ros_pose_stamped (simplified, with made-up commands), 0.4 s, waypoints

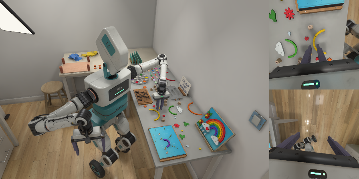R 330 -419 232, 0 0 -100, -64 -77 0, 128. L 340 278 67, 1 0 -100, -58 -82 0, 23. Base. Camera 859 -707 1064, -51 63 -59, 77 64 2
right_pose: {position: {x: 0.3299, y: -0.4194, z: 0.2325}, orientation: {x: -0.940, y: 0.342, z: 0.002, w: 0.001}}
right_gripper: {position: 0.1280}
left_pose: {position: {x: 0.3399, y: 0.2783, z: 0.0674}, orientation: {x: 0.953, y: -0.303, z: 0.003, w: 0.000}}
left_gripper: {position: 0.0233}
base: {forward: 0.0000, left: 0.0000, turn_left: 0.000}

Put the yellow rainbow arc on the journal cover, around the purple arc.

right_pose: {position: {x: 0.3302, y: -0.4196, z: 0.2327}, orientation: {x: -0.940, y: 0.342, z: 0.001, w: 0.001}}
left_pose: {position: {x: 0.3396, y: 0.2798, z: 0.0139}, orientation: {x: 0.953, y: -0.302, z: 0.000, w: 0.002}}
